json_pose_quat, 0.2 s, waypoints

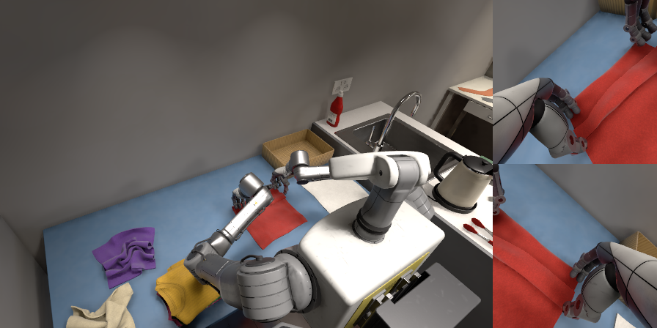R 615 -260 60, -21 -2 -98, 97 11 -21, 43, tips 14 21 134, 25 81 135, 7 81 135, -12 81 132. L 593 -44 60, -21 2 -98, -97 10 21, 43, tips 14 -21 134, 25 -80 135, 6 -81 135, -12 -81 131. Base. Camera -120 446 1081, 63 -42 -66, -52 -85 5
{"right": {"position": [0.615, -0.260, 0.060], "rotation": [0.071, -0.664, -0.740, 0.077], "gripper": 0.043, "thumb": [0.014, 0.021, 0.134], "index": [0.025, 0.081, 0.135], "middle": [0.007, 0.081, 0.135], "ring": [-0.012, 0.081, 0.132]}, "left": {"position": [0.593, -0.044, 0.060], "rotation": [0.072, 0.666, -0.738, -0.078], "gripper": 0.043, "thumb": [0.014, -0.021, 0.134], "index": [0.025, -0.080, 0.135], "middle": [0.006, -0.081, 0.135], "ring": [-0.012, -0.081, 0.131]}, "base": [0.000, 0.000, 0.000]}

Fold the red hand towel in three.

{"right": {"position": [0.624, -0.260, 0.043], "rotation": [0.072, -0.670, -0.735, 0.076], "thumb": [0.014, 0.022, 0.134], "middle": [0.007, 0.080, 0.135], "ring": [-0.012, 0.080, 0.132]}, "left": {"position": [0.601, -0.044, 0.043], "rotation": [0.074, 0.673, -0.732, -0.076]}}
